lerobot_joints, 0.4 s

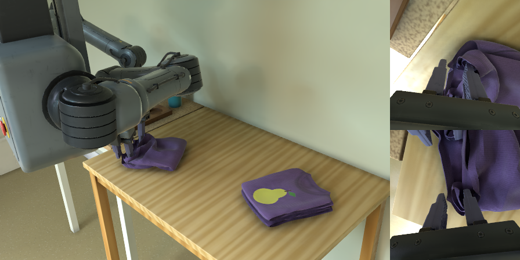R joints 84 -23 -106 92 -72 -16 -19, 259 209 34, 13 15 -98, 69 -73 -2, 31. L joints 100 61 -125 121 -63 4 10, 334 282 35, -17 -15 -97, 69 -72 -1, 32. Torso joints 522. Base. Camera -162 -980 777, 45 76 -47, 85 -53 -5
{"right_j1.pos": 83.9, "right_j2.pos": -23.4, "right_j3.pos": -105.9, "right_j4.pos": 91.6, "right_j5.pos": -72.0, "right_j6.pos": -16.5, "right_j7.pos": -19.2, "right_grip.pos": 33, "left_j1.pos": 100.3, "left_j2.pos": 60.8, "left_j3.pos": -125.4, "left_j4.pos": 121.2, "left_j5.pos": -62.5, "left_j6.pos": 3.9, "left_j7.pos": 10.3, "left_grip.pos": 34, "t1.pos": 522.1, "forward.pos": 0.0, "left.pos": 0.0, "turn_left.pos": 0.0}

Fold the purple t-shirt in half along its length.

{"right_j1.pos": 83.5, "right_j2.pos": -23.1, "right_j3.pos": -106.1, "right_j4.pos": 92.1, "right_j5.pos": -72.3, "right_j6.pos": -16.0, "right_j7.pos": -19.0, "right_grip.pos": 33, "left_j1.pos": 100.2, "left_j2.pos": 60.7, "left_j3.pos": -125.6, "left_j4.pos": 120.8, "left_j5.pos": -62.5, "left_j6.pos": 1.6, "left_j7.pos": 10.0, "left_grip.pos": 33, "t1.pos": 522.1, "forward.pos": 0.2, "left.pos": -0.2, "turn_left.pos": 0.0}
